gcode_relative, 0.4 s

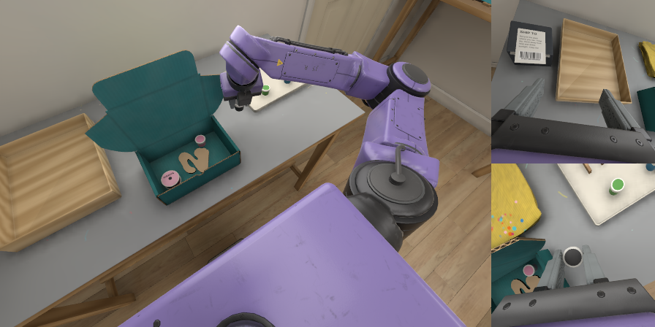R 476 -258 129, 36 -13 -92, -35 -94 0, 33. L 442 418 177, 71 -20 -68, -12 -98 16, 94. Base. Camera 104 -36 555, 40 -26 -88, -55 -84 0

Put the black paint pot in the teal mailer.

T1 G91 G1 X-38.0 Y80.9 Z-18.4 A-0.2 B-0.1 C10.9 S30.8
